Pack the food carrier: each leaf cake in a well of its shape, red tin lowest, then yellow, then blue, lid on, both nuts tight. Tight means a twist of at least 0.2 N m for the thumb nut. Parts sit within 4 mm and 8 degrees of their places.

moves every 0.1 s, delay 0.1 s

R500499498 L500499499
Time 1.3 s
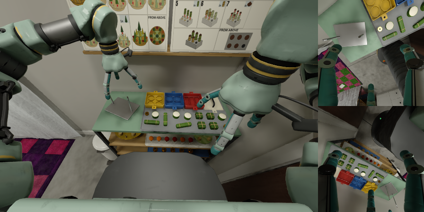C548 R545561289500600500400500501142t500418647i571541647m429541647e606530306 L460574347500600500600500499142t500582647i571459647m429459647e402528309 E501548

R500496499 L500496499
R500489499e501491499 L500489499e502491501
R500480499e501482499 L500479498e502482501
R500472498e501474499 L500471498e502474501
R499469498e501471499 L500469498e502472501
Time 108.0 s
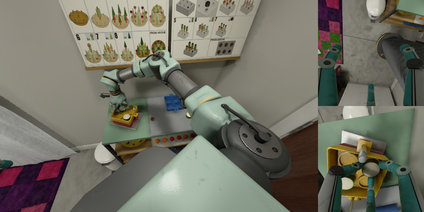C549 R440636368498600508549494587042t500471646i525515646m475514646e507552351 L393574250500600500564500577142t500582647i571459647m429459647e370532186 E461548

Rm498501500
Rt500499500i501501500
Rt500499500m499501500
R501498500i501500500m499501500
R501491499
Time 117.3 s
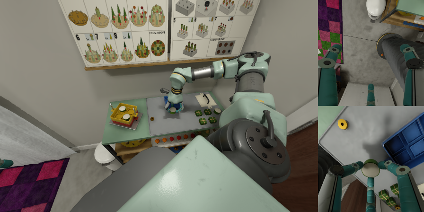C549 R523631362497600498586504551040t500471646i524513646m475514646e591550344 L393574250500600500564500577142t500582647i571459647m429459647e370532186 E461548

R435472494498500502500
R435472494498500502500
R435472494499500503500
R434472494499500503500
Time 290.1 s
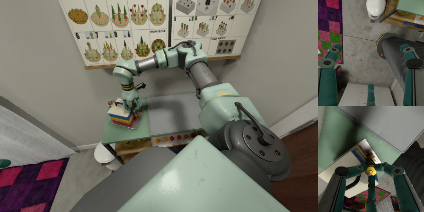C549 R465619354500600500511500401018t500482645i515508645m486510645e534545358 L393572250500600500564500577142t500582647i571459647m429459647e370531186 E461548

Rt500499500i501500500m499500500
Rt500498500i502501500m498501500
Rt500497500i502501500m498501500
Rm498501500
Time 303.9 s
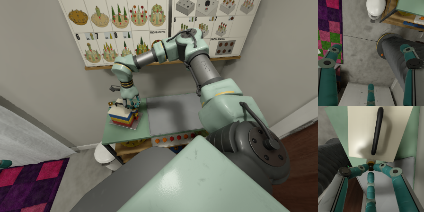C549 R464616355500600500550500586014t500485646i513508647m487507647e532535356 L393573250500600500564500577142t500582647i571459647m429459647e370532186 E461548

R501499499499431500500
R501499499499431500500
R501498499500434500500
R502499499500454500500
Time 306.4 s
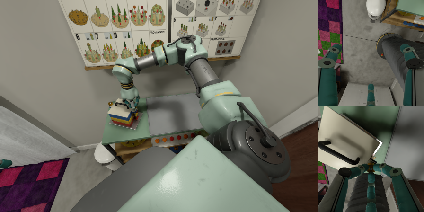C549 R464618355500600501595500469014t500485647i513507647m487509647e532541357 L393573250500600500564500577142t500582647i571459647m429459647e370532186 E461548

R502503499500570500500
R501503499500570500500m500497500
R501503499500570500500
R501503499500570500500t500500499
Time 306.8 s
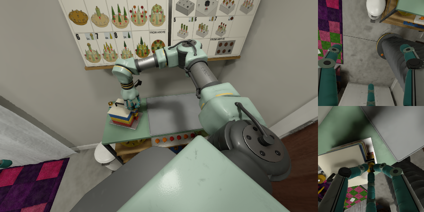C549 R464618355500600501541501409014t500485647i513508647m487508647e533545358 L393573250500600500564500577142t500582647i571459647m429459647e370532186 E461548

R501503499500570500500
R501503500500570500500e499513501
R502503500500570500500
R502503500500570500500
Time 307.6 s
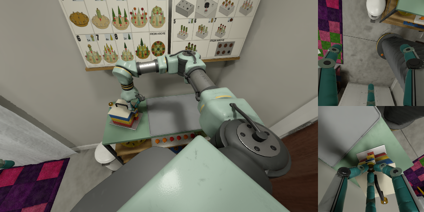C549 R464619355500600500408500460014t500485646i513508647m487506647e534554358 L393575250500600500564500577142t500582647i571459647m429459647e370533186 E461548

R501493499500457500500i500499500m500501500
R501496498500439500500i500498500m500502500
R501498499500433500500i500497499
R501499499500431500500
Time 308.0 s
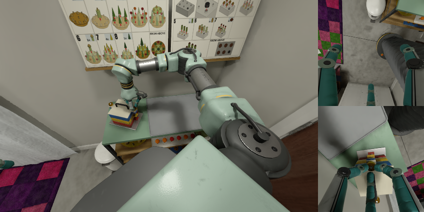C549 R464617354500600500428500431015t500485646i513509647m487506647e534551358 L393575250500600500564500577142t500582647i571459647m429459647e370533186 E461548

R501499500500431500500
R501498500500431501500
R501498499500431501500
R502499499500431500500
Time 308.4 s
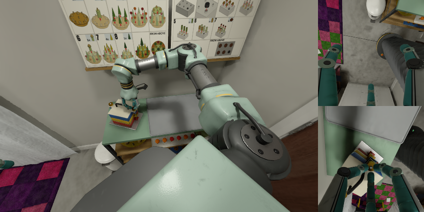C549 R464617354500600500502500400014t500485646i513507647m487507647e534547357 L393575250500600500564500577142t500582647i571459647m429459647e370533186 E461548

R502499500500431500500
R501499500500431500500
R501498500500431500500
R501499499500431500500
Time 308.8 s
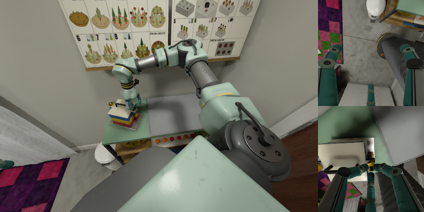C549 R464617355500600500575500434014t500485646i513507647m487507647e534543357 L393575250500600500564500577142t500582647i571459647m429459647e370533186 E461548

R501498499500431500500
R501499499499430500500
R501499500499430500500
R501499500499431500500
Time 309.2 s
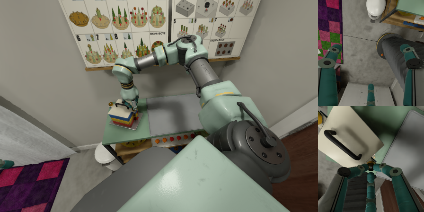C549 R464617354500600500599500511014t500485646i513507647m487507647e533540357 L393575250500600500564500577142t500582647i571459647m429459647e370533186 E461548

R501499499500431501500
R501498499500431501500
R501499499500431501500
R501499499500431500500
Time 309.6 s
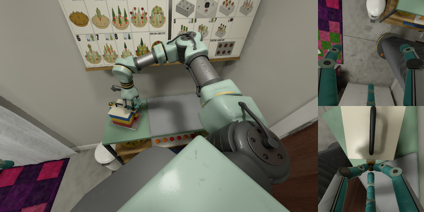C549 R464617354500600500559500581014t500485646i513507647m487507647e532537356 L393575250500600500564500577142t500582647i571459647m429459647e370533186 E461548

R501499500500431500500
R501498500500431500500
R502500499500434500500
R501504499500454500500
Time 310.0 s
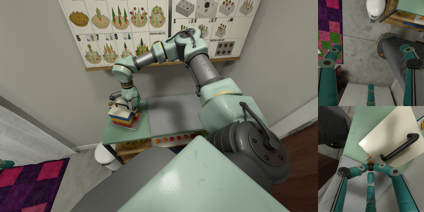C549 R464617355500600500480500598014t500485646i513507647m487507647e531535356 L393575250500600500564500577142t500582647i571459647m429459647e370533186 E461548

R501509499500480500500
R501508500500516500500
R501504500500543500500
R502503499500561500500
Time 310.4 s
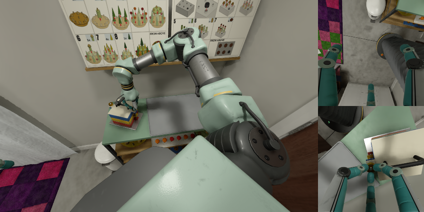C549 R464619355500600500449500586014t500485646i513507646m487507646e530535356 L393575250500600500564500577142t500582647i571459647m429459647e370533186 E461548

R502503499500568500500i500501500e501509501
R502503499500570500500t500500501i500502501
R502503499499571500500
R502503499499571500500t500502499i497500499m502497499
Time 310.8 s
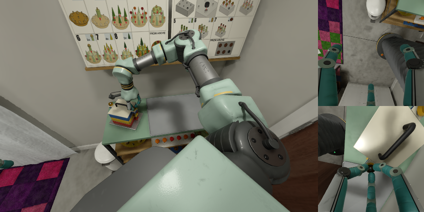C549 R464619355500600500521500598014t500485646i513506646m488509646e531536356 L393574250500600500564500577142t500582647i571459647m429459647e370532186 E461548

R502503499500571500500t500505498i492497497m507494497
R502503499500570500500t500504498i494497497m506495497
R501503498500570500500i494498498m505495498
R501503498500570500500t500501499i495499498m504496498
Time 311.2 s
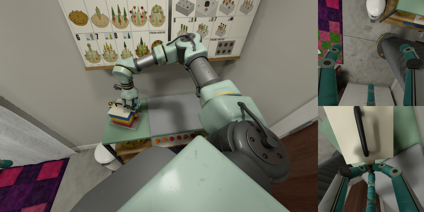C549 R464618355500600500587500550012t500487646i513506646m488509646e532539357 L393574250500600500564500577142t500582647i571459647m429459647e370532186 E461548

R501503499500571500500
R501503499500571500500t500501500i496499499m503496499e500510501
R501503499500571500500i495499498m503496498
R500503499500570500500t500502499i494498497m505495497
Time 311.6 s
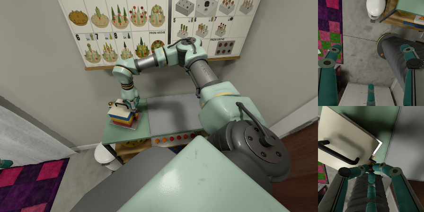C549 R464619355500600500595500470012t500487645i513506646m488509646e533542357 L393574250500600500564500577142t500582647i571459647m429459647e370532186 E461548

R500503499500570500500t500502499i494499498m504495498
R500503499500570500500t500501500i495499499m503496499
R500502500500570500500i494499498m503495498
R500503500501571500500t500502499m504495498
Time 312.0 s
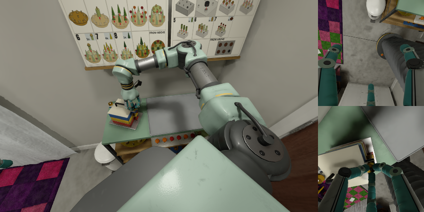C549 R464618355500600500542500409012t500487646i513506646m489509646e533545358 L393573250500600500564500577142t500582647i571459647m429459647e370532186 E461548

R501503500501571500500t500501499i495499498m503496498
R501503500501571500500t500500499i496500499m502496499
R501503501500570500500t500499500m501497499
R501503501500570500500t500501500m502497499
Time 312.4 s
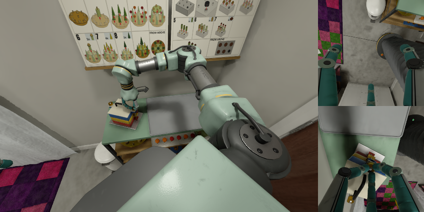C549 R464618355500600500461501408012t500486646i514505646m489509646e534550358 L393573250500600500564500577142t500582647i571459647m429459647e370532186 E461548

R502503501500567500500t500503499i493499498m504496498
R502503501500548500500t500504499i492499497m505495497
Rt500503499i493499498m505496498
R502503500500509500500i494499498m504496498
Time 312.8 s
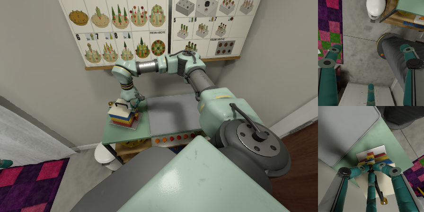C549 R464619355500600500408500460012t500486646i513505646m488508646e534554358 L393573250500600500564500577142t500582647i571459647m429459647e370532186 E461548

Rt500502499m503496498
Rt500501500i496500499m502497499
R502502500i497501499m501498499
R502497500t500501500
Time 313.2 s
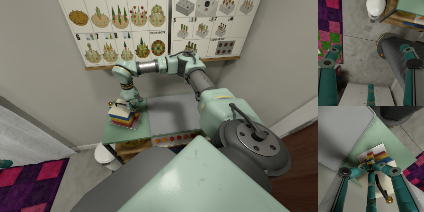C549 R464618355500600500406500467012t500486646i513505646m488508646e534555358 L393573250500600500564500577142t500582647i571459647m429459647e370532186 E461548

R502492500500497500500t500499500
R502492500500478500500t500499500i498501500m501498500
R502493500501456500500m500499500
R502497499500439500500t500499501i502501501m498501501
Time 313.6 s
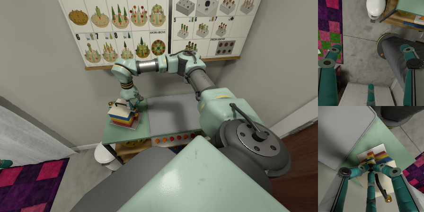C549 R464617354500600500408500460011t500486646i511506646m489507646e535553358 L393573250500600500564500577142t500582647i571459647m429459647e370532186 E461548

R501497499500432500500
R501498500500431500500
R501499500500431501500
R501499499500431500500e497486499
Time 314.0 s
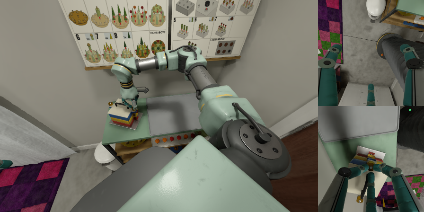C549 R464616355500600500461501408014t500485647i513507647m487508646e534549358 L393573250500600500564500577142t500582647i571459647m429459647e370532186 E461548

R501499499500431500500
R501498499500431500500
R501499499500431500500
R501499500500431500500
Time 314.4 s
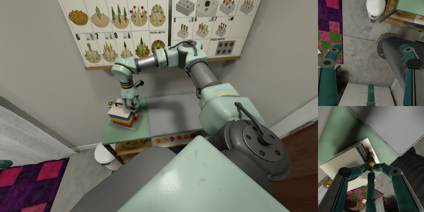C549 R464617354500600501542500409014t500485647i513507647m487508646e534544357 L393573250500600500564500577142t500582647i571459647m429459647e370532186 E461548

R501499500500431500500
R501499500499431500500
R501499499499431500500
R501498499499431501500
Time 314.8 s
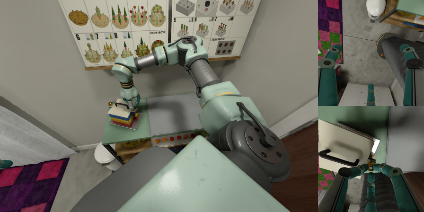C549 R464617355500600500595500470014t500485647i513507647m487508646e533541357 L393574250500600500564500577142t500582647i571459647m429459647e370532186 E461548

R502498499500430501500
R502499499500430501500
R502499500500431500500
R501499500500431500500
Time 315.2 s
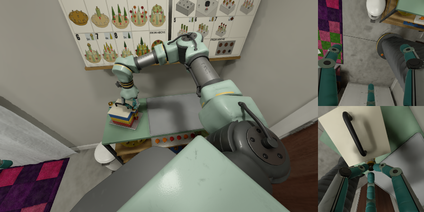C549 R464617354500600500586501550014t500485647i513507647m487508646e533538356 L393574250500600500564500577142t500582647i571459647m429459647e370532186 E461548

R501499500500431500500
R500499499500431500500
R501498499500431500500
R501498499500431500500
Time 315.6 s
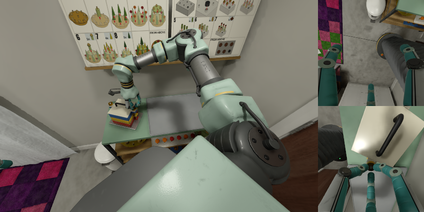C549 R464617355500600500521500598014t500485647i513507647m487508646e531535356 L393574250500600500564500577142t500582647i571459647m429459647e370532186 E461548

R501500499499434500500
R501504500500454500500
R501509500500480500500
R502508500500515500500
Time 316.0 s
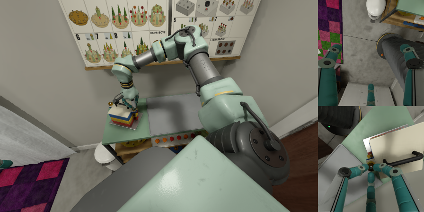C549 R464617354500600500448501585014t500485647i513507647m487508646e530533355 L393573250500600500564500577142t500582647i571459647m429459647e370532186 E461548

R502505499500544500500
R502503499500562500500
R502503499500569500500i500501500m500499500
R502503500500570500500e500507501
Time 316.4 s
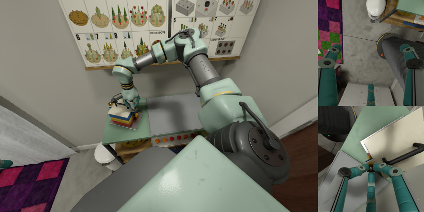C549 R464619355500600500480500598014t500485647i513507646m487508646e530535356 L393574250500600500564500577142t500582647i571459647m429459647e370532186 E461548

R502503500500570500500
R502503499500570500500i500502501
R501503499500570500500
R501503499500571500500m499498501
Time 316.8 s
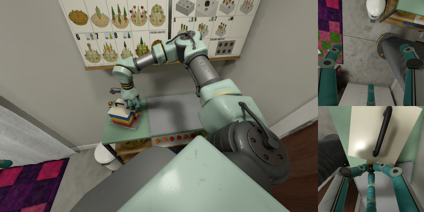C549 R464618355500600500550500586014t500485647i513507646m487508646e531537356 L393573250500600500564500577142t500582647i571459647m429459647e370532186 E461548

R502503499500571500500t500499500
R502503499500571500500
R502503499500570500500i500502501m499497501
R501503499500570500500m499497500
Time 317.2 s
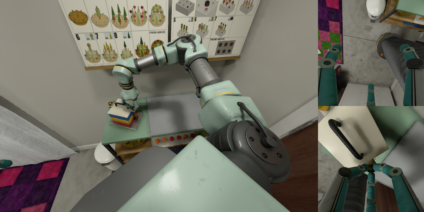C549 R464618355499600500599501511014t500485646i513507647m487509647e532540357 L393573250500600500564500577142t500582647i571459647m429459647e370532186 E461548

R501503499500570500500
R501503500500571500500
R501503500500571500500i500503500
R501503500500571500500m499497500
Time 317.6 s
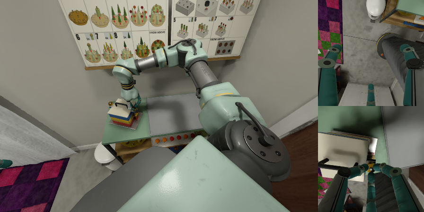C549 R464618355500600500575501434014t500485647i513507647m487508647e533544358 L393573250500600500564500577142t500582647i571459647m429459647e370532186 E461548

R501503500500570500500
R501503500500570500500m498497500
R502503500500570500500i499502501
R502503500500571500500
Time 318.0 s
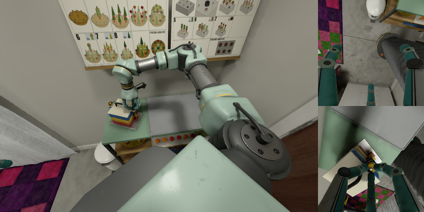C549 R464618355500600500502500400014t500485647i514508646m488507646e534548358 L393573250500600500564500577142t500582647i571459647m429459647e370532186 E461548

R502503500500571500500
R501503499500571499500m499499501
R501502500500567499500
R501497500500547500500m500500501
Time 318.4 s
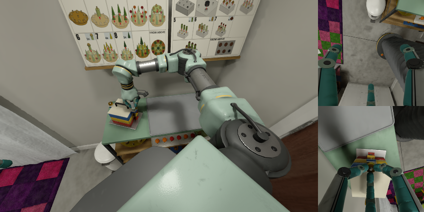C549 R464619355500600500427500432014t500485647i513508646m486506646e534553358 L393573250500600500564500577142t500582647i571459647m429459647e370532186 E461548

R502493500500522500500t500501500
R502492500500488500500m500501500
R502493499500461500500i500499500
R501496499500444500500m501502499e497484500 Le500499502
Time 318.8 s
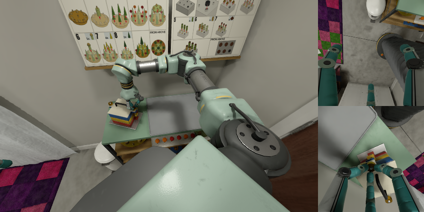C549 R464617354500600500408500461015t500485647i513510647m486506647e535554357 L393573250500600500564500577142t500582647i571459647m429459647e370532186 E461548

R501498499500438500500
R501498499500436500500i500499499
R501499499500436500500
R501499499500436501500
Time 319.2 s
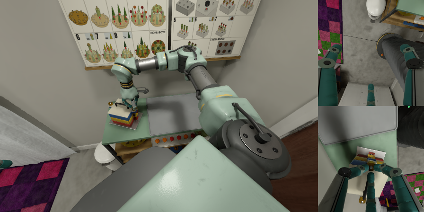C549 R464617355501600500455501411014t500485647i513508647m487508646e534549358 L393573250500600500564500577142t500582647i571459647m429459647e370532186 E461548

R501499500500436501500
R501499500500436500500
R502498499500436500500
R501499499500436500500
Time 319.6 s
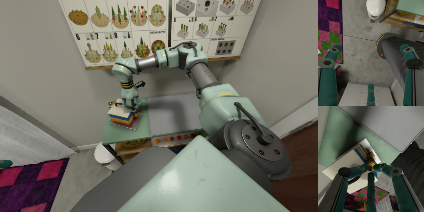C549 R464617354500600500530501405014t500485647i513508646m487508646e534545357 L393573250500600500564500577142t500582647i571459647m429459647e370532186 E461548

R501498499500436500500
R501499500500436500500
R501499500500437500500
R501499499499437500500
